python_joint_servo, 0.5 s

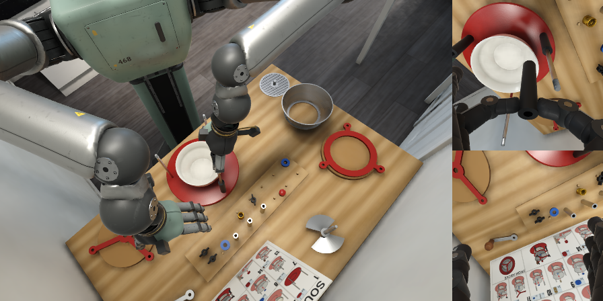R joints 126 8 -124 76 -72 41 64, 604 -78 284, 0 0 -100, 0 100 0, 126, tips 0 -75 145, 23 74 147, 0 74 147, -23 74 147. L joints 117 36 -106 120 -65 23 -17, 442 76 221, -6 -25 -97, 97 -25 0, 14, tips 0 17 128, 23 -78 145, 0 -15 130, -23 -78 145. Torso joints 778. Base. Camera 745 38 873, -42 10 -90, 37 92 -7
right.servo_j([2.194, 0.147, -2.158, 1.326, -1.258, 0.710, 1.108])
right.gripper.move(0.126)
right.move_thumb(0.000, -0.075, 0.145)
right.move_index(0.023, 0.074, 0.147)
right.move_middle(0.000, 0.074, 0.147)
right.move_ring(-0.023, 0.074, 0.147)
left.servo_j([2.034, 0.632, -1.850, 2.088, -1.127, 0.400, -0.294])
left.gripper.move(0.014)
left.move_thumb(0.000, 0.017, 0.128)
left.move_index(0.023, -0.078, 0.145)
left.move_middle(0.000, -0.015, 0.130)
left.move_ring(-0.023, -0.078, 0.145)
torso.move(0.778)
base.move(0.000, 0.000, 0.000)

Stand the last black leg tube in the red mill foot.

left.servo_j([2.066, 0.421, -1.682, 2.116, -1.117, 0.435, 0.052])
left.gripper.move(0.000)
left.move_thumb(0.000, 0.012, 0.126)
left.move_middle(0.000, -0.006, 0.125)
